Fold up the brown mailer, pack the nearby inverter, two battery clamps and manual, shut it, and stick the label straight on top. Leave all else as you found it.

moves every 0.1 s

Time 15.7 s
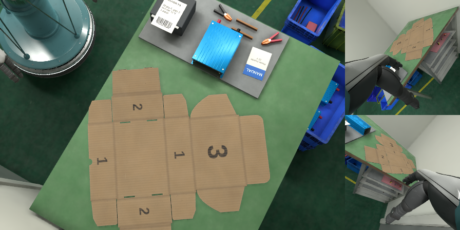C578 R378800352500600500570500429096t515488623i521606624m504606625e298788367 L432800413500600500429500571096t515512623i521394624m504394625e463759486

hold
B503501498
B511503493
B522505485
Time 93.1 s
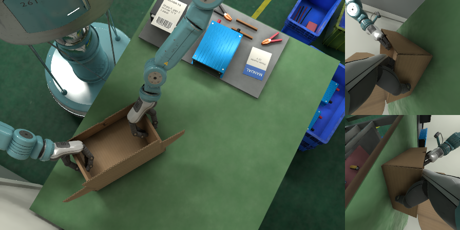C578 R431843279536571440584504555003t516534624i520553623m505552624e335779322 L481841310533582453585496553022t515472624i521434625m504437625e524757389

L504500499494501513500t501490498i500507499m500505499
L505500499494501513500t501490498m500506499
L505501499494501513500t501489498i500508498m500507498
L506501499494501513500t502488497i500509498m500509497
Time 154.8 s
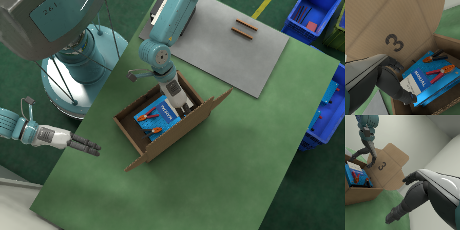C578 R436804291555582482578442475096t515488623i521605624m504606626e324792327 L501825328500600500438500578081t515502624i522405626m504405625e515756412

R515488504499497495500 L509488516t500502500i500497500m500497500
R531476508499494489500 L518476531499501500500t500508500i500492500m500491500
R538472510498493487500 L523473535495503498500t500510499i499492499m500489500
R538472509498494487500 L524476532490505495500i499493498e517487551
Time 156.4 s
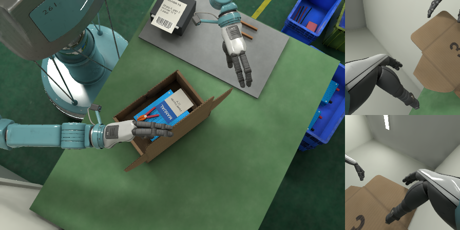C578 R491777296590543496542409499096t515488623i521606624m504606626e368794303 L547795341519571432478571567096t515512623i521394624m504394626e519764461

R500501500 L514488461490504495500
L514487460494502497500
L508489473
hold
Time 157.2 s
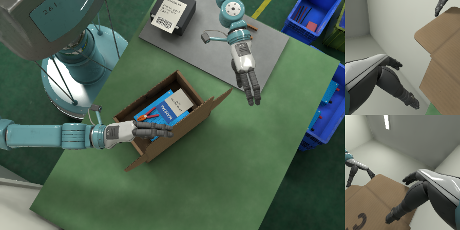C578 R491779296590543496543410498096t515488623i521606624m504606626e368793303 L551790327520564426483576562096t515512623i521394624m504394626e518772446

R491512512
R483506523
R479505527
R479509526500500501500
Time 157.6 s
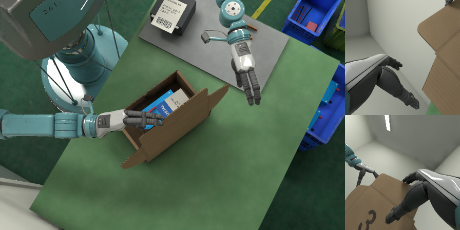C578 R484783305590543496543410498096t515488623i521606624m504608625e362800311 L551790327520564426483577562096t515512623i521394624m504394626e518772446

R481515523501500504500
R483520520501500507500m500497500
R486526515500500509500
R490534510500499512500m501492501
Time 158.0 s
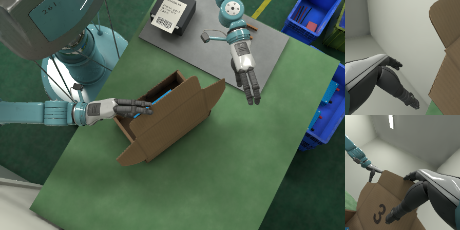C578 R476789313587549496549413498096t515488623i524615620m503616623e355805321 L551790328520564426483577562096t515512623i521394624m504394626e518772446

R495541503501499515500i498491504m501489502
R501546497502500518500i497485506m502484504e500504508
R506541492502501517500i495486505m503481504
R503532489501501515500m504483503
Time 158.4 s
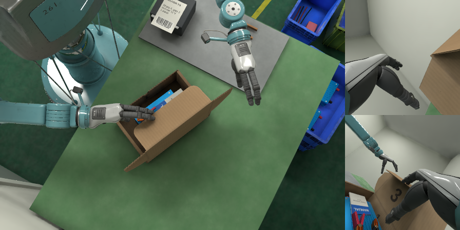C578 R476806312575566497566425497096t515488623i521601626m504607625e353805322 L551790327520564426483577562096t515512623i521394624m504394626e518772446

R484516489501504509500i497499500m502487502
R464500489500507503500i500504499
R457492483500509500500i501505499m499494501
R460489474500509499500i502504499m499498501
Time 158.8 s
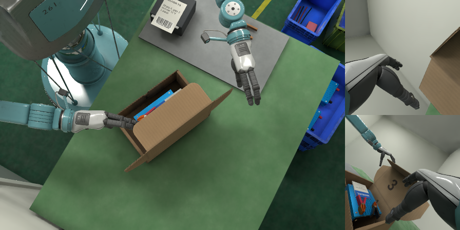C578 R461806305572569490568428490096t516488623i520604625m505597626e343803326 L551790327520564426483577562096t515512623i521394624m504394626e517772446

R465488467500509499500m499507500
R469489463499509499500m499509499
R475488460499509498500
R484487458500510498500i500501500m500504499
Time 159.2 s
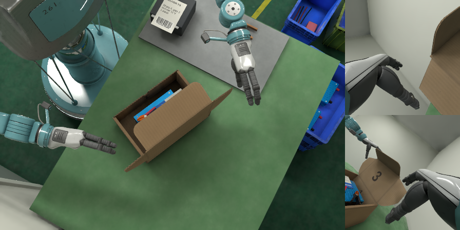C578 R449801288571567480565426482096t516488623i521605624m504605626e332797324 L551790327520564426483577562096t515512623i521394624m504394626e517772446

R501485459500510499500
R518484462499509499500m500501500
R531485467499509498500
R538487472499509498500
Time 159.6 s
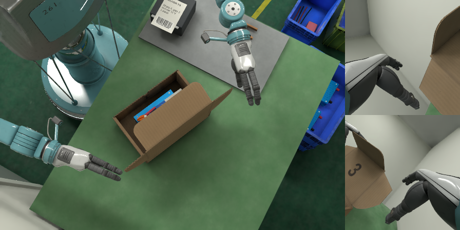C578 R457794272569565470560424474096t516488623i521604625m504607625e344802322 L551790327520564426483576562096t515512623i521394624m504394626e518772446

R542487476499509499500
R540488478499509499500
R525492487
R509497496500502499500
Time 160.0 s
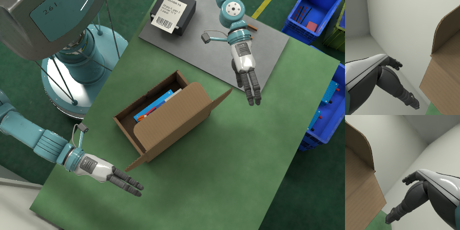C578 R471790265567565463556424469096t516488623i521604625m504607625e367807322 L552790327520564426483576562096t515512623i521394624m504394626e518772446

hold
hold
hold
hold
hold
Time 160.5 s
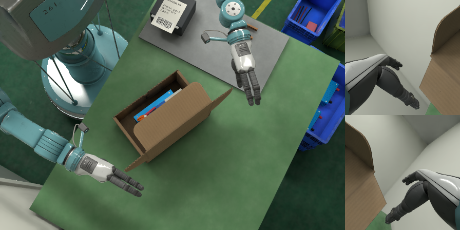C578 R471790265567564463556423468096t516488623i521604625m504607625e367807322 L551790327520564426483577562096t515512623i521394624m504394626e517772446

R499501499
hold
hold
hold
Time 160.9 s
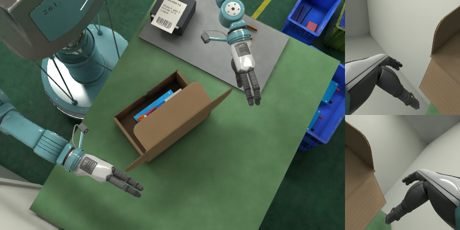C578 R470790264567564463556423468096t516488623i521604625m504607625e367807322 L551790327520564426483577562096t515512623i521394624m504394626e517772446

R504500503 L496500496
R508500506 L492500493
R509500507 L491500492
R507500508 L490500494
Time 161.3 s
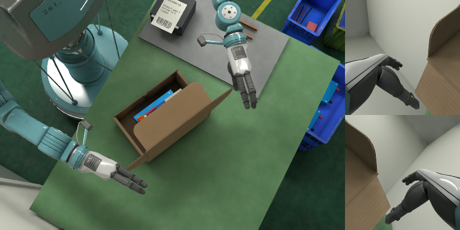C578 R473790267567564463556423468096t516488623i521604625m504607625e370808324 L548790325520564426483577562096t515512623i521394624m504394626e517772445

R500500514 L486500503
R492500521e497509520 L482500512
R492500526500500501500e498509523 L478500515501501500500t502500500
R496501527501500503500e501507521 L475501511502501501500
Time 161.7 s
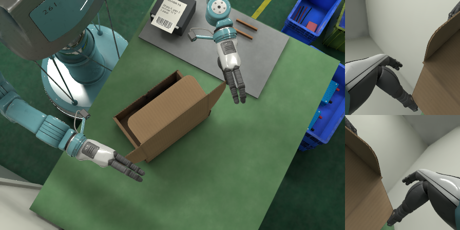C578 R471791275566565462557424469096t509486622i521604625m504607625e369811331 L541790329520565427484576563096t510514622i521394624m504394626e518771450

R501502527504500505500t506501501e504504514 L473501504505500502500t506499501
R506501527505500506500t509503502e507502506 L471502500508500503500t509497502
R511502525505500507500t510503502e511500501 L471502496508500503500t511496502e511472491
R515502523505500506500t509503502e514499498 L473503491508500503500t510496502
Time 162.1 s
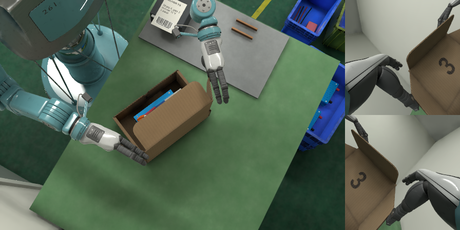C578 R473792286559573467564432465096t514487623i521604625m504607625e372812334 L529791330518573434482568571096t515514622i521394624m504394626e521762450

R519501520503500504500e515498497 L476502487t508496502
R520502516t505503501e513498496 L480502485502500501500
R513507509e503499495 L488507490
R504513503t502502501e495500499 L495513496t502499501
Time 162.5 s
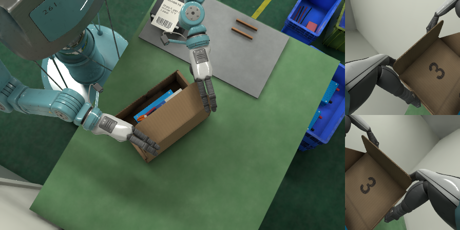C578 R479794292557575468566434464096t519489623i521604625m504607625e376811332 L522794325517576437481565573096t519511624i521394624m504394626e522759444

R500516501e492501504 L499516500t500499500
R500515501t500501500e494502506 L500514500t500499500
R500510501e497502504 L500509500t499500500
Rt499500500e499501502
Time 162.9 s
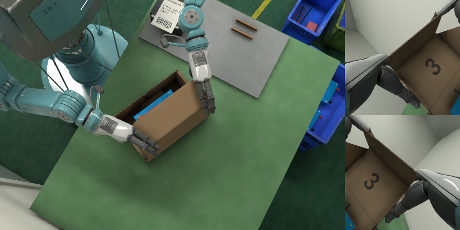C578 R479798292558575468566434464096t517489623i521606624m504607625e373812333 L522798325517575437481566573096t517512623i521394624m504394626e521764444

hold
hold
Rt501500500 Lt501500500
Rt501500500 Lt502500500
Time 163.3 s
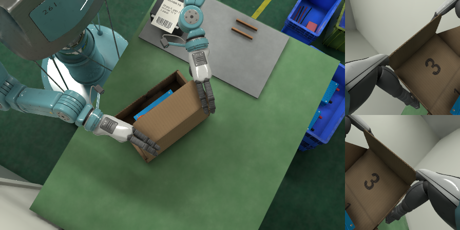C578 R479798292558575468566434464096t515488623i521606624m504607625e373812333 L522798325517575437481566573096t516512623i521394624m504394626e521764444

R498502504500496500500 L496501503499504500500
R495503512500489499500t501500500 L490502509499511500500t502501500
R492504517500483499500t501500500 L486503512498517500500t501500500
R491504518500481498500 L485503513498519500500
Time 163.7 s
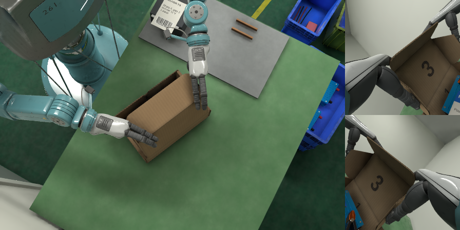C578 R477800298564574478570433476096t515487623i521606624m504607625e365809327 L517799329505574433495567574096t516513623i521394624m504394626e520765448

R492505517500480498500 L486505512498519500500
R493507517500480498500 L487507512498519501500t501499500
R493509516500480499500 L488509512499519501500
R493511516500480500500 L487510512500520500500
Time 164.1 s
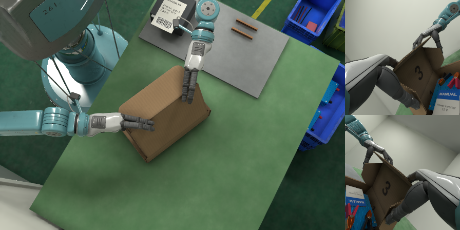C578 R474803306569572498572431498096t515487623i521606624m504607625e353798311 L511803334486573433515569571096t516513622i521394624m504394626e518770453

R493511516500481501500 L487511510501518500500
R494512514500484502500t502502501 L488512509502515500500t500499501
R494512513501487503500 L489512509502513500500
R494513513500489504500t502503501 L490512509502512499500t501498501
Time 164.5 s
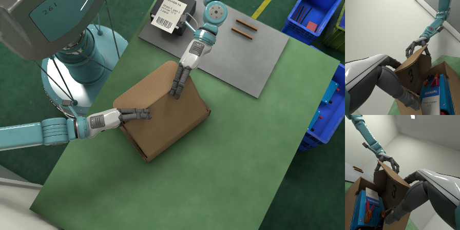C578 R471807312566574512573433514096t515487623i521606624m504607625e352778293 L506808339472574439531567567096t514514622i521393624m504394626e518771451

R494515512500490504500i501500500 L490514508503510499500
R494515511500491504500 L492512508503508499500
R492511505499492506500 L501497514502505499500t502497501
R491505500498492508500 L510480520
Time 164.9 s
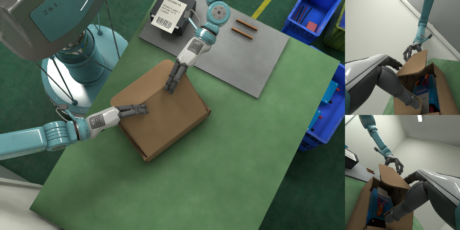C578 R468812315559578519574438524096t516488623i521606624m504607625e359761284 L504809344467577445539564566096t516512623i521394624m504394626e518770451

R493502498498495507500t501502500 L510481516t500499500
Rt499500500 L504492506t499501500
Rt499498500 Lt499502500
Rt499498500
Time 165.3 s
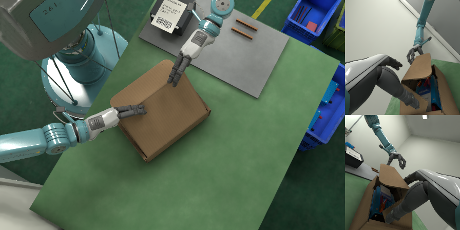C578 R467812314555581520576441527096t516488623i521606624m504607625e361755282 L506805347467577445539564566096t515513623i521394624m504394626e519767455

L501500501t500498501i500502501m500502500
L503497510500497500500t500492502i500508502m500508500
Ri500499500 L503493521501493500500t500488501i500511501m500511500
L497493526501490500500t500488500i500510500m500511499
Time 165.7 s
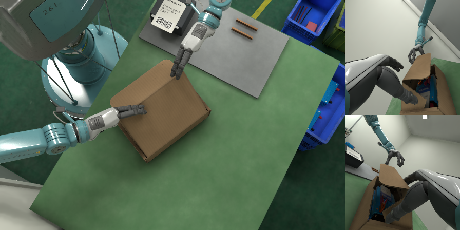C578 R467813314555581520576441527096t516488623i521606624m504607625e361754282 L507803353471577444535563569084t515502625i521404626m504403625e519765460

Ri500499500 L489496526501490500500t500489500i500510500m500512500
Ri501500500 L482499523501491500500t500488500i500511500m500512500
L478500520501491500500t500487500i500512500m500512500
L476502517501491499500t500488500i500511500m500512500
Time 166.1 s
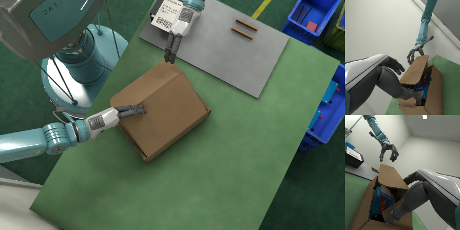C578 R467813314555581520576441527096t516488623i521605625m504607625e361754282 L499803362480578441524562574054t515488624i521418626m504418625e516761475

L474503514502491499500t500489500i500511500m500512500
Ri501501499 L473505507502491500500t500491500i500510500m500507500
L473507499501490500500t500498500i500506500m500505500
L476509490501490500500t500497500i500504500m500503500
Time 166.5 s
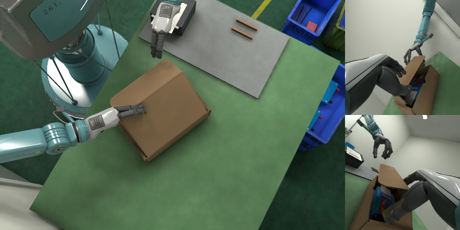C578 R467813314555581520576441527096t516488623i521604625m504607625e361755282 L488806364489580441513560579036t515479625i521429626m504428625e515760478

L480510483501491500500i500503500m500501500
Ri500502499 L484510478501491499500t500490498i500507498m500503499
L487511477501491499500t500499500i500501500m500501500
Ri500503498 L494515482499494500500t500501500i500498500e499518477
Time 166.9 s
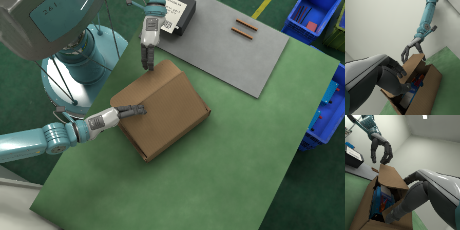C578 R467813314555581520576441527096t516488623i521604625m504607625e361755282 L482810355497580441504560580028t515474624i521433625m504430625e517767467

Ri501503498 L502521488497498500500e493521491
R500500500i501504498 L507522489492500500500e483531503
Ri501504498 L509522489488500501500e472542509
Ri501505497 L509519489489500500500e468542509
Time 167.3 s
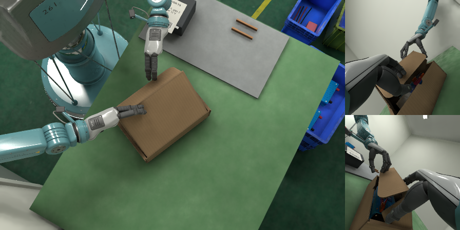C578 R466813314555581520577442527096t516488623i521605625m504607625e361754282 L484819350497572431502569572031t515476624i521430625m504431625e510780466

Ri501506497 L508514489492500500500m500498501e469537504
Ri500505498 L508512490494500500500e471531501
Ri500501500 L506509494497499500500e481519500
L503505498
